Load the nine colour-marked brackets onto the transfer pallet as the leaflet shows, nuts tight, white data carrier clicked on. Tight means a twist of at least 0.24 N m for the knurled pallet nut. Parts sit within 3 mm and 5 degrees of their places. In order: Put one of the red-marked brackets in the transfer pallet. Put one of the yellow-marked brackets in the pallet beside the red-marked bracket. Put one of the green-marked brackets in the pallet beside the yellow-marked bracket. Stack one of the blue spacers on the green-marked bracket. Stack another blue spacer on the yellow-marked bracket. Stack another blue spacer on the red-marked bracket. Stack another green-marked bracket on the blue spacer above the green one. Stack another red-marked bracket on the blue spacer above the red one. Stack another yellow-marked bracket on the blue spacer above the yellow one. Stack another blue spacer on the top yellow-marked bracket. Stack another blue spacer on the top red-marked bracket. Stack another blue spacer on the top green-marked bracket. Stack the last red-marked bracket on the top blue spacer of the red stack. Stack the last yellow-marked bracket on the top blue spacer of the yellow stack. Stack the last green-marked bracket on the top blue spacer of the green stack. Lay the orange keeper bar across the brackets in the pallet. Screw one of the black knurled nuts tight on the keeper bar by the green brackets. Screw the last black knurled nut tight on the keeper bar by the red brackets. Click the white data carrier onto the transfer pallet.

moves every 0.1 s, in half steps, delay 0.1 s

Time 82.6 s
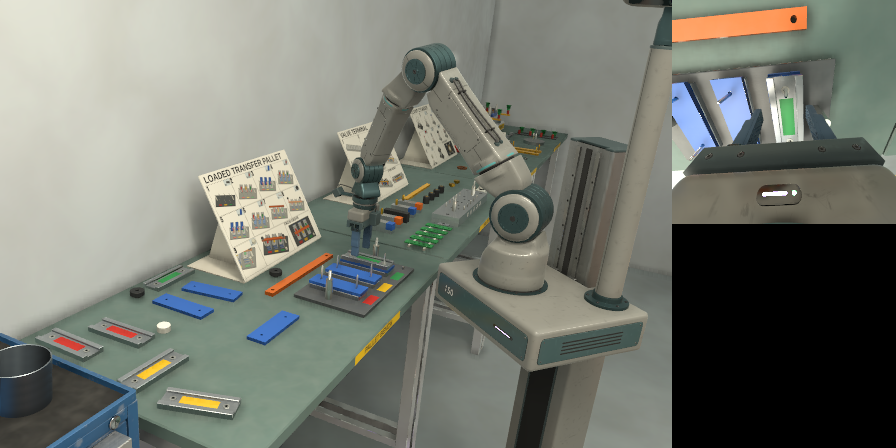C520 R525656647500600501547499588062e555527600

R409462442500506500500
R403476438
R399484436500504500500
R399488436500506500500
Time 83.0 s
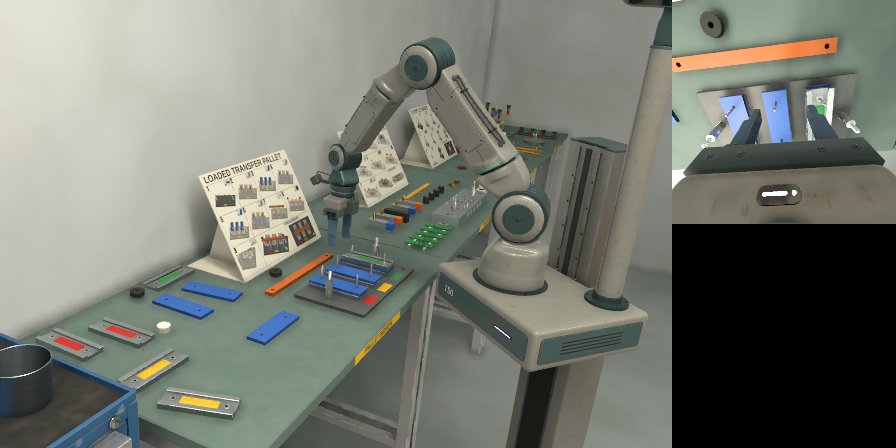C520 R506648635500600501549499587066e549527589

R400490434498506499503
R400488434498504499500
R399488436499504502500
R399488436499504502500
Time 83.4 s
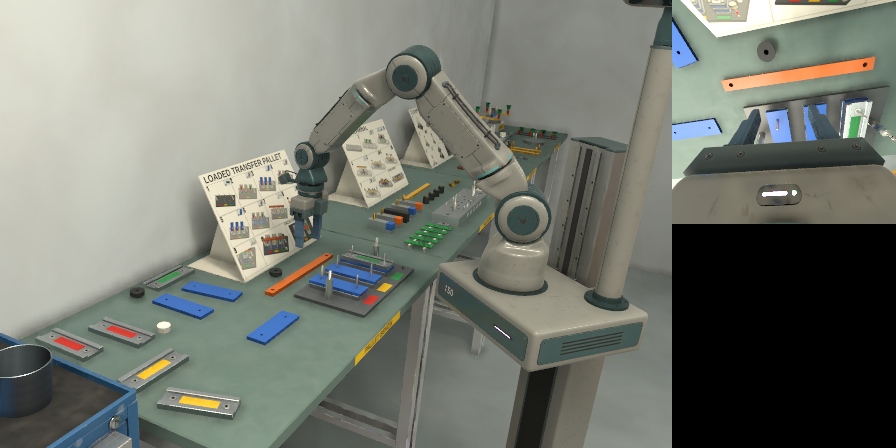C520 R488646624501600500552500585069e543531583

R401490437500506500500
R405490441
R414492447500504500500
R435492458
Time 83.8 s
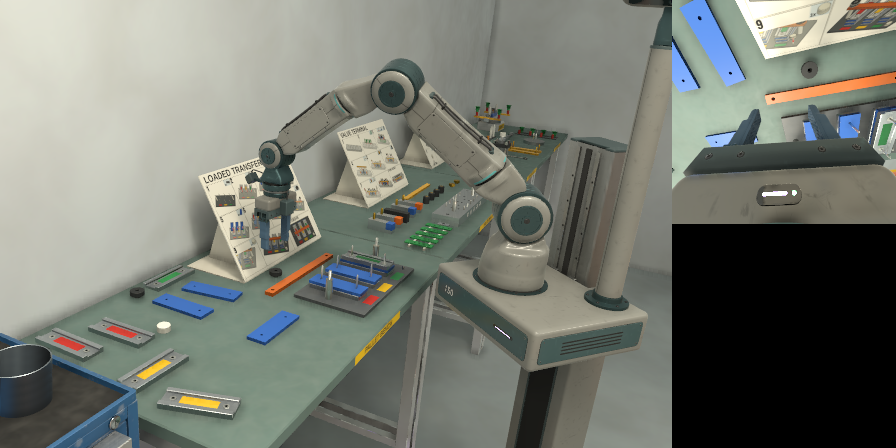C520 R468644611501600500555499583069e534539576

R456494471499502502500
R478498486
hold
R500500500
